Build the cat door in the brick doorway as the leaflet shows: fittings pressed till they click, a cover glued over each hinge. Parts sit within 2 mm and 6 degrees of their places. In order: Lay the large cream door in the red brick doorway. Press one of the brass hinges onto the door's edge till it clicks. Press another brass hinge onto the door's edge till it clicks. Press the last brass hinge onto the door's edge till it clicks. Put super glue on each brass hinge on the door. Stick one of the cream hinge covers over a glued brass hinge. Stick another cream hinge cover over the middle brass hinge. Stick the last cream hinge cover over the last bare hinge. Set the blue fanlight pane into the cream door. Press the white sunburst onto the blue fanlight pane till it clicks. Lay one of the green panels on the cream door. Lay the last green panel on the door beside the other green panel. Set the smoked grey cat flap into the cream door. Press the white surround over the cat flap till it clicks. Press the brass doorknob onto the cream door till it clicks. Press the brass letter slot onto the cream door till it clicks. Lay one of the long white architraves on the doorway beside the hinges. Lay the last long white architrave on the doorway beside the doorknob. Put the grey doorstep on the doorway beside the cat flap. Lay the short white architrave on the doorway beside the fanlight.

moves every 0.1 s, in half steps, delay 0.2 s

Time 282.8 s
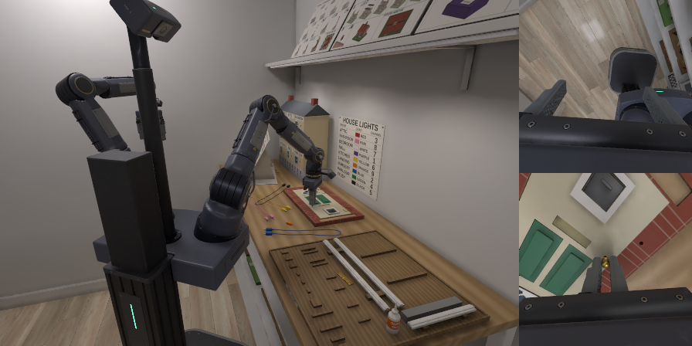C518 R555635546500600500449500414011e502524520 L375558569500600500594500465110e345500497

R500508498
R500506498
R500506498
hold
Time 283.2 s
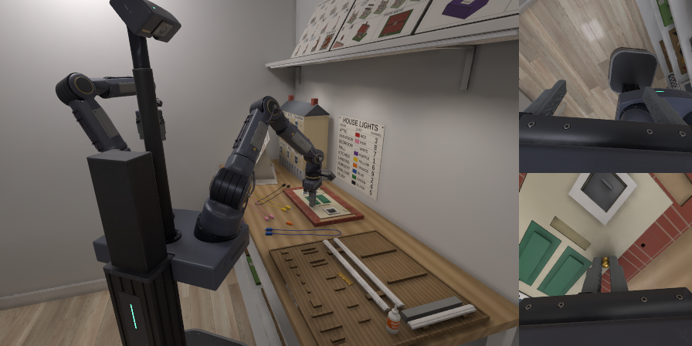C518 R555637546500600500449500414011e502525521 L375559569500600500594500465110e345500497

hold
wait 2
R500500498
Re495504507
R500500498500498500510
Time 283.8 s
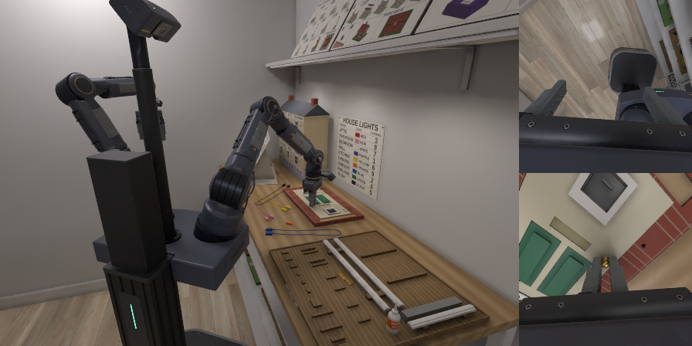C518 R555637546500600500449500414011e502525521 L375559569500600500594500465110e345500497

R500500498500498500507
hold
hold
R498498498
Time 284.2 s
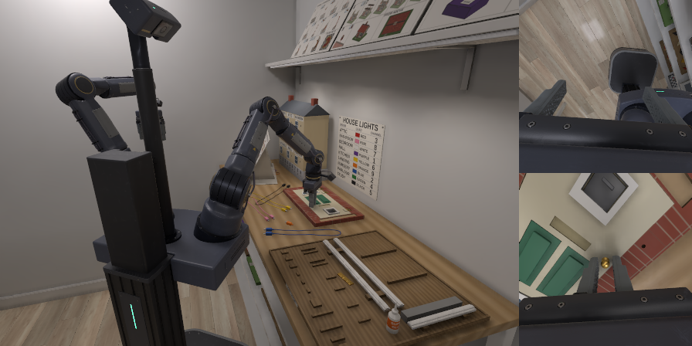C518 R555637546500600500449500414021e502526522 L375559569500600500594500465110e345500497

hold
hold
R500498498
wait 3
R500494498
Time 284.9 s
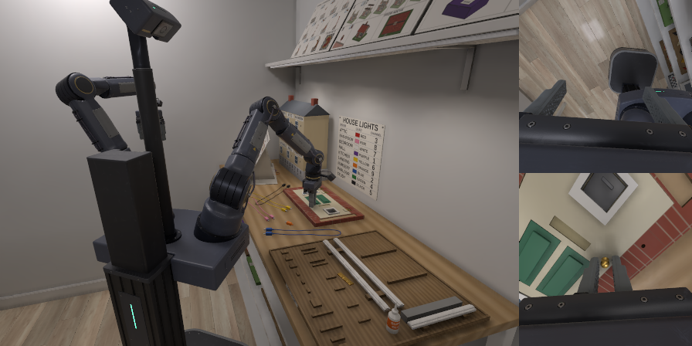C518 R555637546500600500449500414018e502525521 L375559569500600500594500465110e345500497

R500490498
R500486498
R500484498
R498488498
R498494498
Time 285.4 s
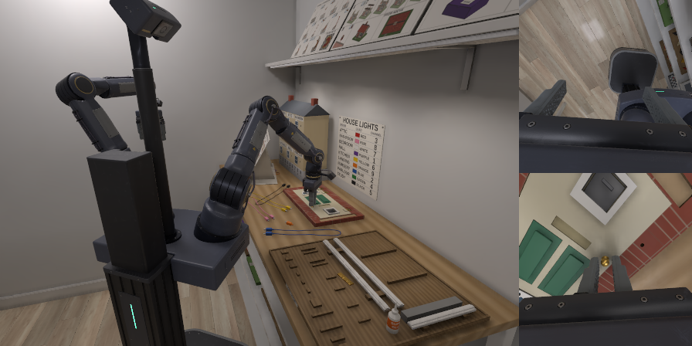C518 R555635546500600500449500414018e501524521 L375559569500600500594500465110e345500497

R500496498
R500498498500500500482
R500498498
hold
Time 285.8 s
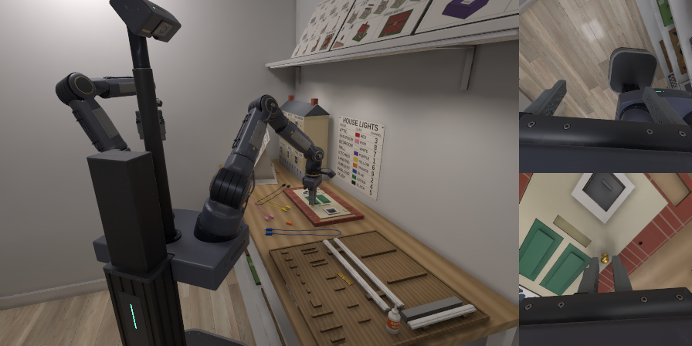C518 R555634546500600500449500414018e501524520 L375559569500600500594500465110e345500497

hold
hold
hold
hold
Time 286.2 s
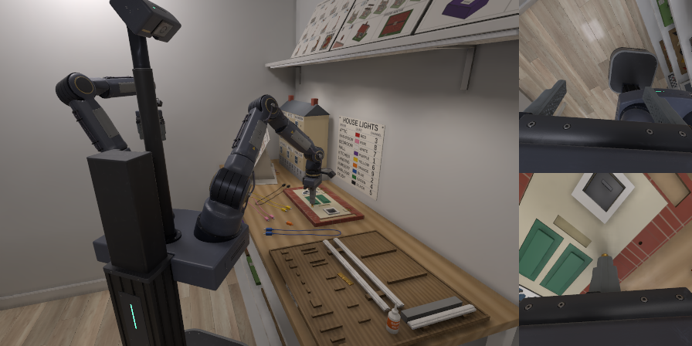C518 R555633546500600500449500414000e501524520 L375559569500600500594500465110e345500497

R500502498
R500504498
R500506498
R500504500
R498502498
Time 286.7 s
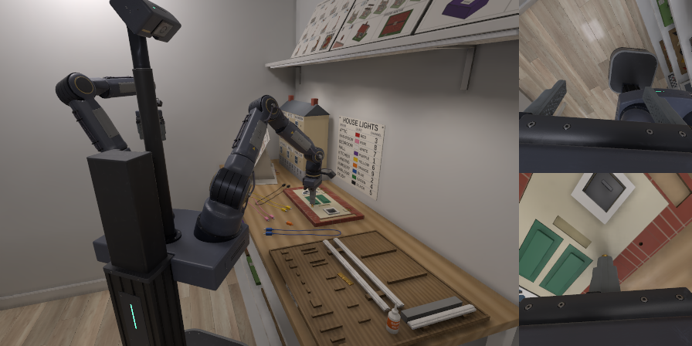C518 R555634546500600500449500414000e501524520 L375559569500600500594500465110e345500497

hold
hold
R500506498
R500508498
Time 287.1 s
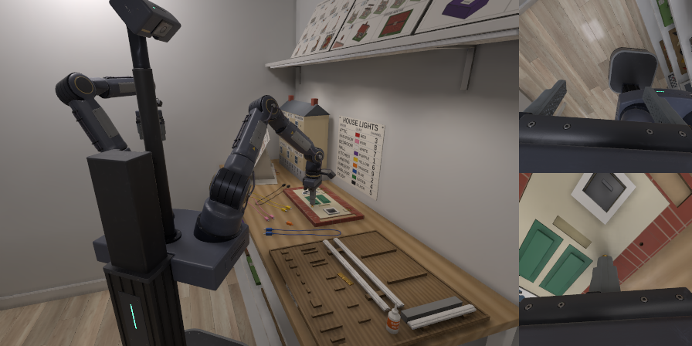C518 R555634546501600500449500414000e501524521 L375559569500600500594500465110e345500497

R498514498
R498520498
R498522498
R500524498
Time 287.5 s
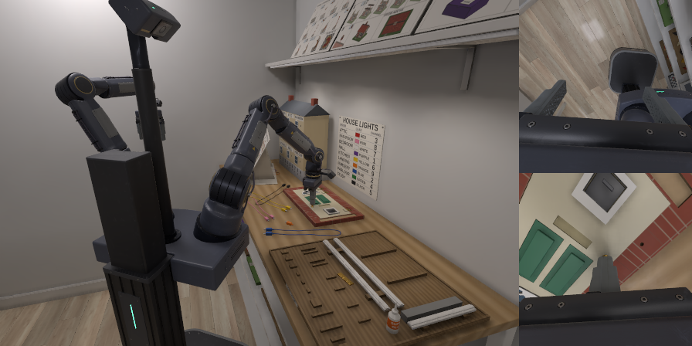C518 R555635546501600500449501414000e501524521 L374559569500600500594500465110e345500497

hold
hold
R500520498
R500514498
R500508498
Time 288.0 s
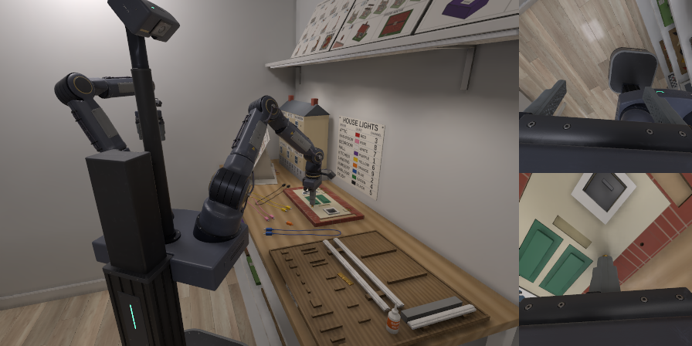C518 R555635546501600501449501414000e501525521 L374559569500600500594500465110e345500497

R500504498
hold
R500502498
hold
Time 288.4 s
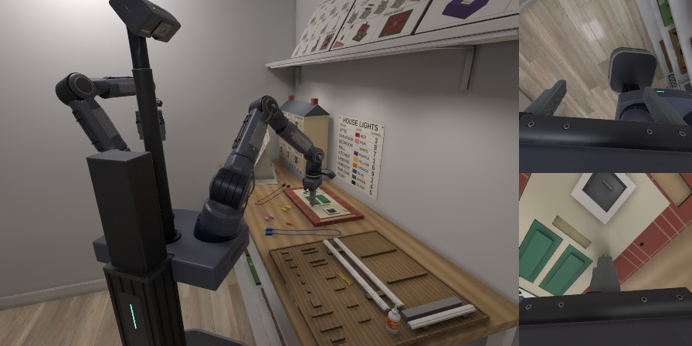C518 R555635546500600500449500414000e501524521 L374559569500600500594500465110e345500497

hold
R500498498
R500490498500500500517
R500482498
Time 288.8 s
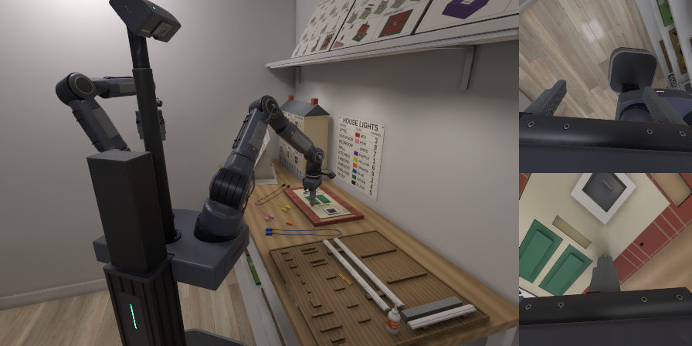C518 R555635546500600500449500414000e501524521 L375558569500600500594500465110e345500497

R499480492500502500500
R499486474500504500500
R499494450500508500500
R502498421500512500500
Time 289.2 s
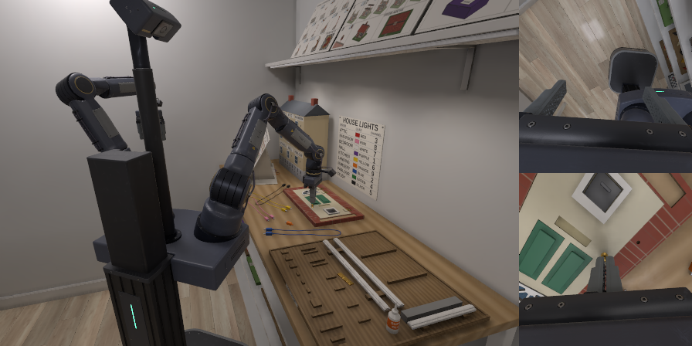C518 R555631545500600500448500414009e500523519 L375558569500600500594500465110e345500497

R503500399500514500500
R501500389500516500500
R502500391500516500500
R502498391500514500500
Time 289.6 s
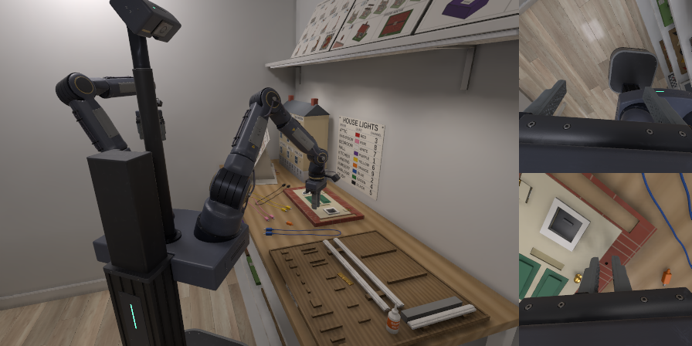C518 R555631526500600500441500420017e502517512 L375558569500600500594500465110e345500497

R502498391500514500500
R501500387500516500500
R501500389498516500500e519488457
R501498387498516500500e519490457
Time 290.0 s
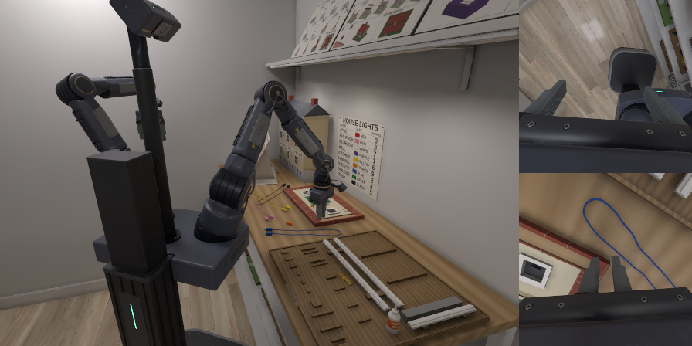C518 R556631499500600501431501428017e508510497 L375558569500600500594500465110e345500497

R502498391500516500500
R501500389500516500500
R499500389500516500500
R502500391498516500500
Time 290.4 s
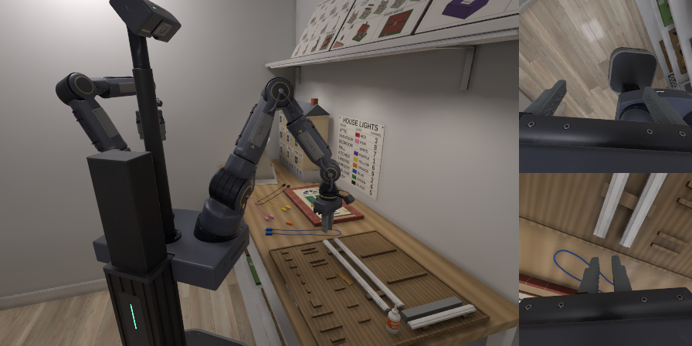C518 R556631478500600500423500436017e511509489 L375558569500600500594500465110e345500497

R501500387498516500500
R501498389500516500500
R502498391500516500500
R502498395500516500500
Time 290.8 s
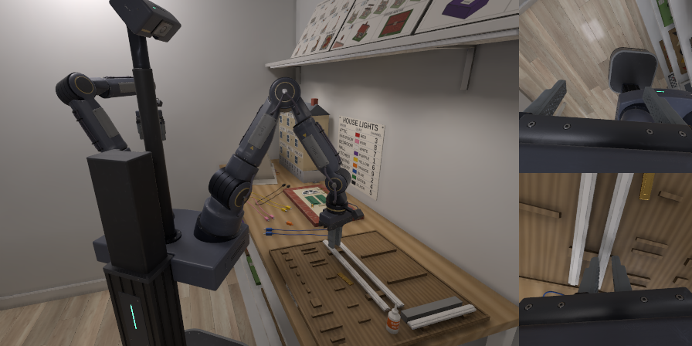C518 R557631450500600500415500447017e518509475 L375558569500600500594500465110e345500497

R501500401498514500500
R500500425498510500500
R500498454500506500500
R499498478
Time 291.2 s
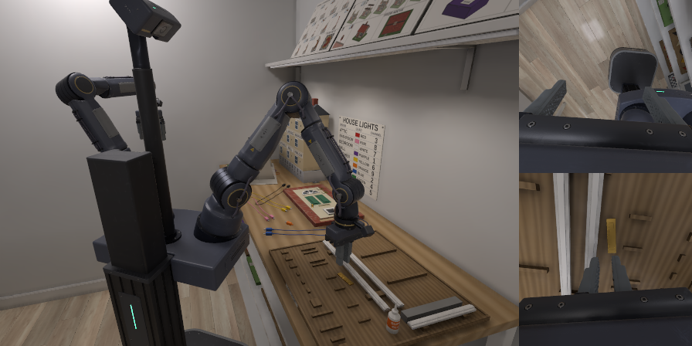C518 R557631430500600500410500456017e524513469 L375558569500600500594500465110e345500497

hold
hold
hold
hold
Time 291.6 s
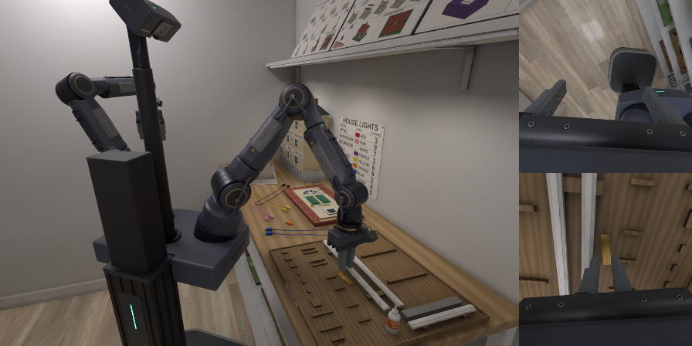C518 R557631427500600500410500457017e525513468 L375558569500600500594500465110e345500497

R498500500
R496500503
hold
hold
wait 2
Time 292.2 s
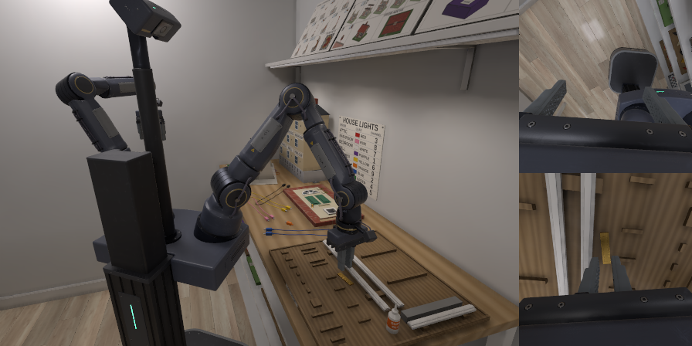C518 R557631428500600500410500457017e525513468 L375558569500600500594500465110e345500497

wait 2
R500506498
R499516496500502498500
R499526496
R497532496
R497528496
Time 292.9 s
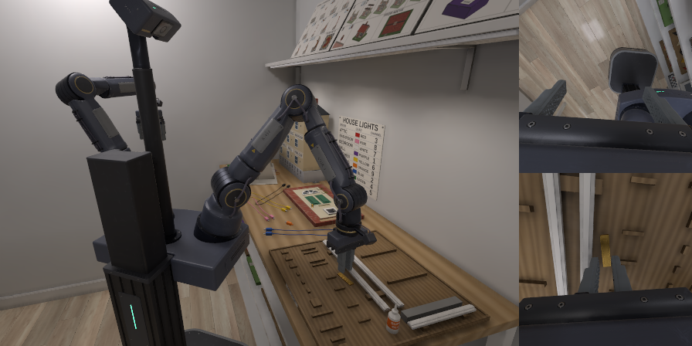C518 R557635427501600500409500458017e528515467 L375558569500600500594500465110e345500497

R500520498
R500512500
hold
hold
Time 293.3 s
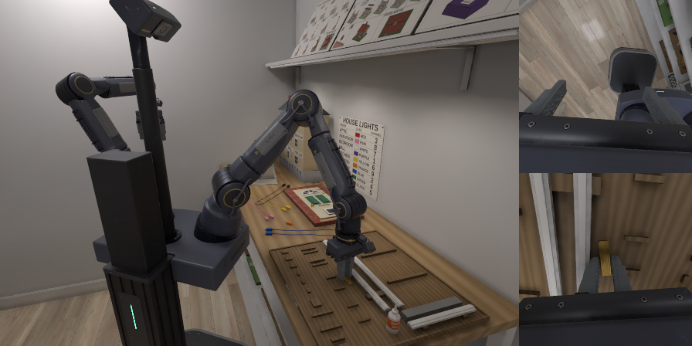C518 R557640427501600500409500458017e531519467 L375558569500600500594500465110e345500497

R498500500
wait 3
R500498498500500500483
hold
hold
R498500500
hold
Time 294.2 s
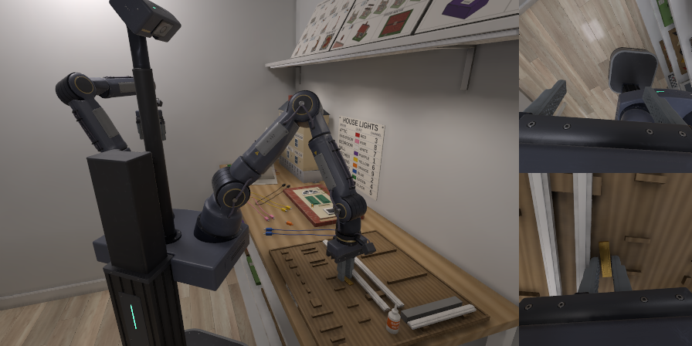C518 R557640427501600500409500458017e531519466 L375558569500600500594500465110e345500497

hold
hold
hold
R498488500
R498476500
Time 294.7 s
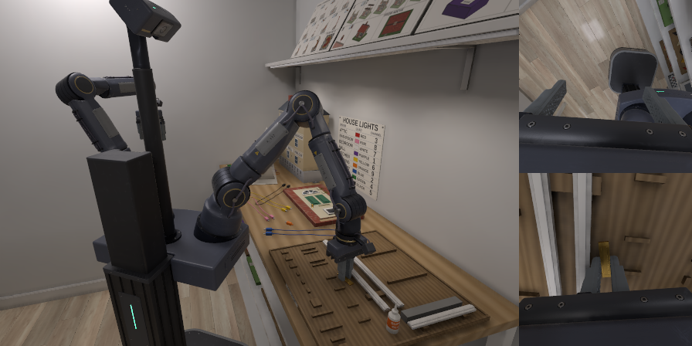C518 R557640427501600500409500458013e531519467 L375558569500600500594500465110e345500497

R498464498
R498458502
R500468512500496500500
R502482530500490500500
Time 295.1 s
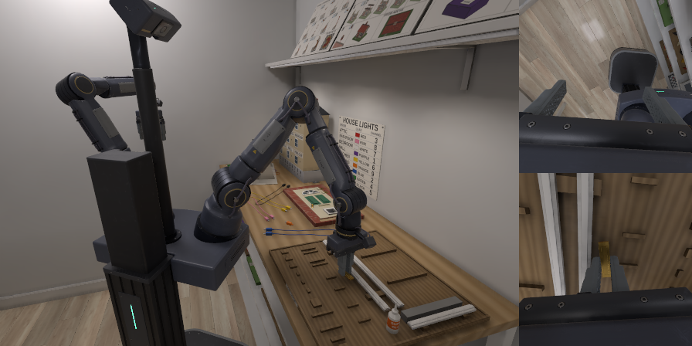C518 R557633427501600500409501458013e526514467 L375558569500600500594500465110e345500497

R506492558500482500500e481488525
R507498582500474502500
R507500596500468502500
R507500600500466500500
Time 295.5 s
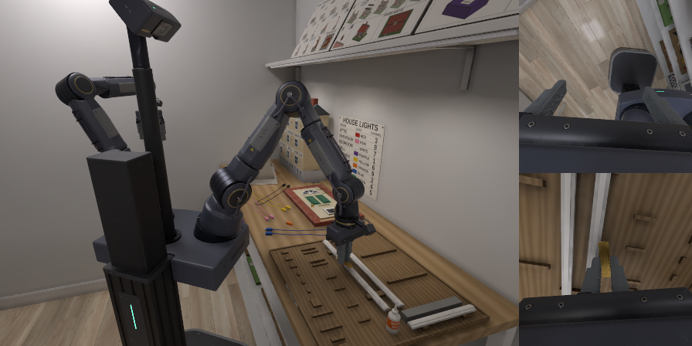C518 R558631437500600500414500449013e523511470 L375558569500600500594500465110e345500497

R508498604500466498500
R509498602502468500500
R510500604502466500500
R508500606500466500500
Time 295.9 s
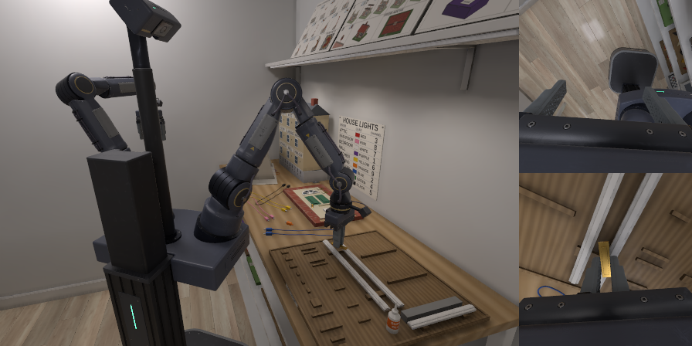C518 R560631462500600500432500427013e517509479 L375558569500600500594500465110e345500497

R508498606500466500500
R509498600502466500500
R509498602502466500500
R508498604500466500500
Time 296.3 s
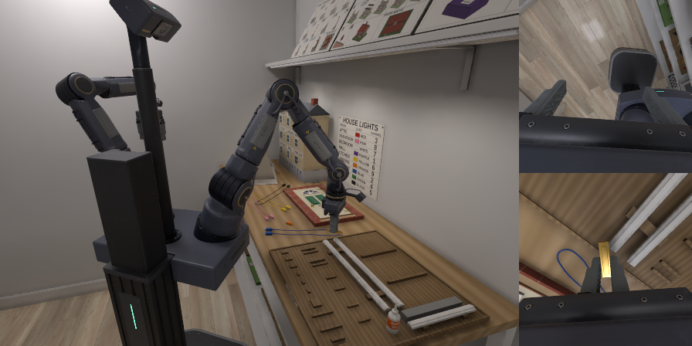C518 R562631482500600500451500413013e515510486 L375558569500600500594500465110e345500497

R508498604500466500500
R510500604502466500500
R509500602502466500500e494524549
R509498600502466500500e494526549
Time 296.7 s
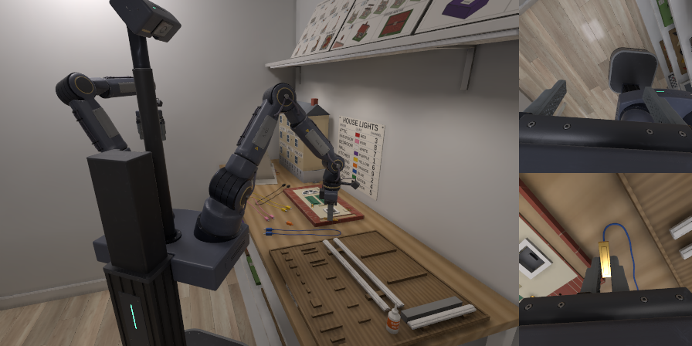C518 R565631509500600500478500402013e514514498 L375559569500600500594500465110e345500497

R508498604500466500500e498528545
R508498602500468500500
R509502598502468500500
R508508592502468500500
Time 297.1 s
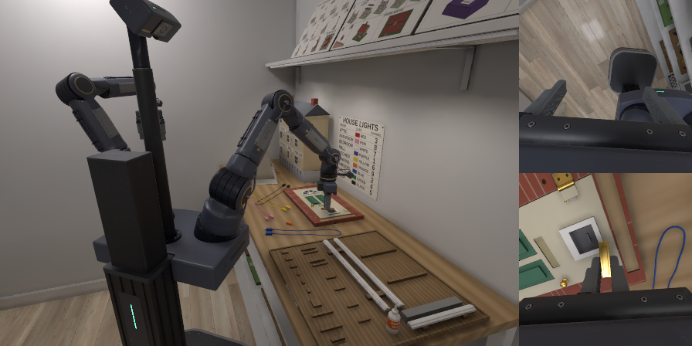C518 R567631532500600500504500400013e513520508 L375559569500600500594500465110e345500497

R506514574502476500500
R505520552502484500500
R503518526502490498500
R501512508
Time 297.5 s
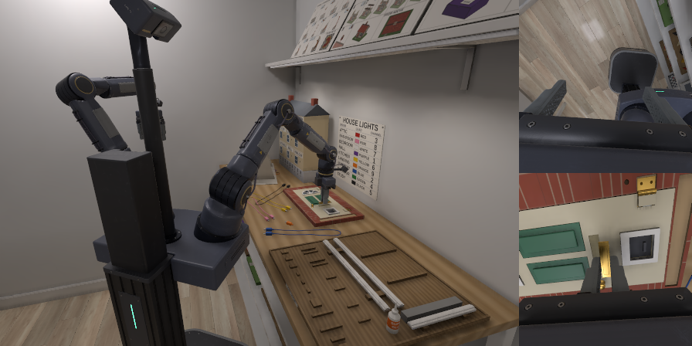C518 R568634547499600500522500402013e514527514 L375559569500600500594500465110e345500497

R498504500500500500500
hold
hold
hold
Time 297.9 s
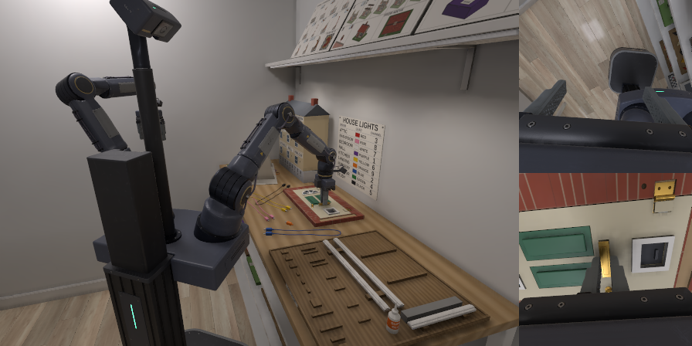C518 R569636550500600500525500403013e515530516 L375558569500600500594500465110e345500497

hold
hold
R499498496
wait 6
R500500498
R500504500
R498508500
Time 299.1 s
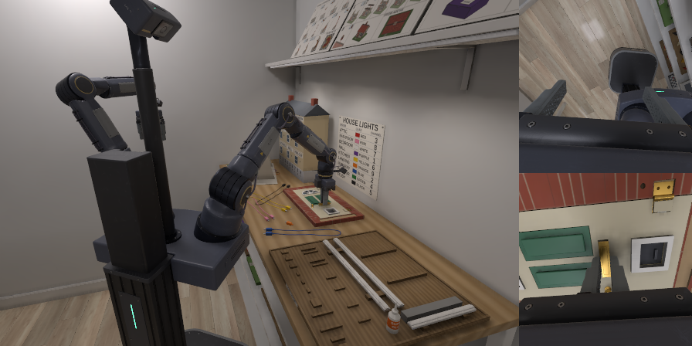C518 R569636549500600500524500403013e515530516 L375558569500600500594500465110e345500497

R498508498
R500506498
R500504498
R500502498
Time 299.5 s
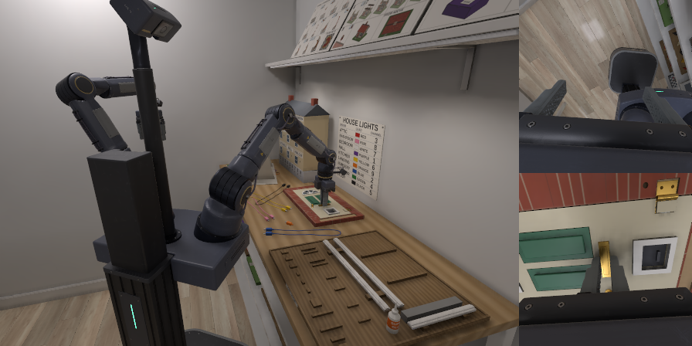C518 R569638550500600500524500403013e516531517 L375558569500600500594500465110e345500497

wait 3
R500500498
hold
R500498498500498500510
R500498498500498500507
hold
hold
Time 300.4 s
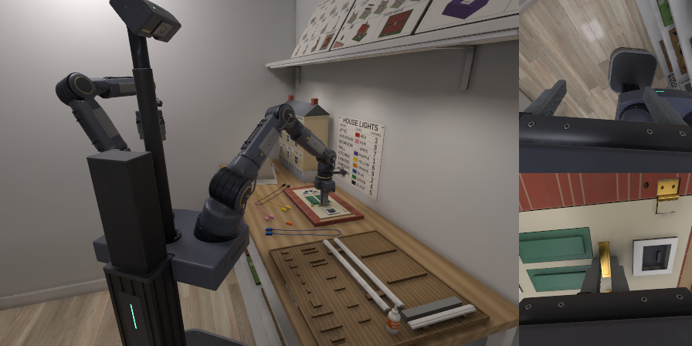C518 R569638550500600500525500403013e516531517 L375559569500600500594500465110e345500497

hold
hold
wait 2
R498494498
R500488498
